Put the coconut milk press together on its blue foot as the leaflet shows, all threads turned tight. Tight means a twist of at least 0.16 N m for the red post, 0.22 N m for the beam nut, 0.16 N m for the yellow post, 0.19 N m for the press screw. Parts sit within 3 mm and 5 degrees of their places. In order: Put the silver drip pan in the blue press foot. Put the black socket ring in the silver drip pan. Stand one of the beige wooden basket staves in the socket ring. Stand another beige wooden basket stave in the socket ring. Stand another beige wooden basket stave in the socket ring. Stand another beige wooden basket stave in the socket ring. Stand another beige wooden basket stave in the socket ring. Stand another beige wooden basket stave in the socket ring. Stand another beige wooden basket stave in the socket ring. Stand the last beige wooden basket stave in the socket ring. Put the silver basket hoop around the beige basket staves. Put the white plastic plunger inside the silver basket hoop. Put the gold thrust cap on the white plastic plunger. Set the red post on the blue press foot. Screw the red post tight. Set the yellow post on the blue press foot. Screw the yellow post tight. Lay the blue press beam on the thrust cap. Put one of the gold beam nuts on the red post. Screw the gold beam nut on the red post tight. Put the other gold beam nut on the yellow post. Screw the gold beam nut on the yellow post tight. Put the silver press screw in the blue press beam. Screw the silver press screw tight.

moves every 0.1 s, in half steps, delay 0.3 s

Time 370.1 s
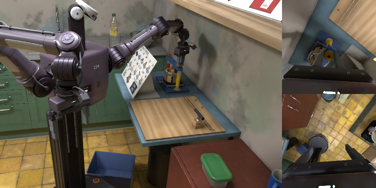C527 R449629428500600500436500423110e380560459 L575662676499600502421501438033e529583614

L497500497500612500500e501500498
L495500496500610500500e500500500
L495500496500610500500e499500502
L495500496500610500500e501502503
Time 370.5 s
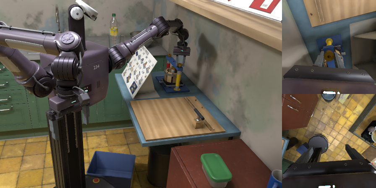C527 R449629428500600500436500423110e380560459 L575662676501600502402501518033e530583613

L494500498500610500500e503508508
L494500498500604500500e505512509
L494500498500564500500
hold
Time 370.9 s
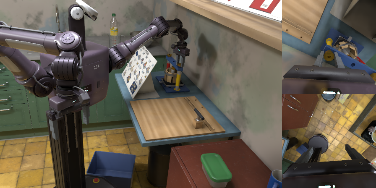C527 R450629429500600500436500423110e380560459 L575662676502600501448500585033e529583614

hold
hold
L495500496500500500512
hold
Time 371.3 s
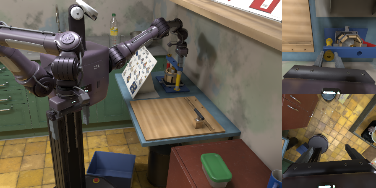C527 R450629428500600500436500423110e379560459 L575662676502600500484500599033e530584615

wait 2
L497498501
hold
L497500501500474500500
L497498501500426500500
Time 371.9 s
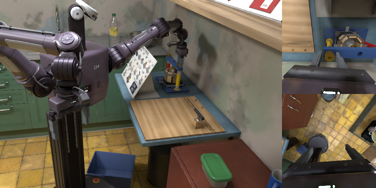C527 R449629428500600500436500423110e379560459 L575662676502600500484500599045e530584614

L498496499500396500500e480472501
L496494498500388500500
L496496498498386499500
L498496499498384499500
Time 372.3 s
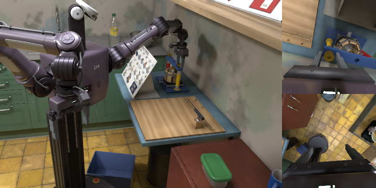C527 R450629428500600500436500423110e379560459 L575663676502600501449500586045e529583614

L497498501497386501500
L497498501499386502500
L498498499500386500500
L498496499500386500500
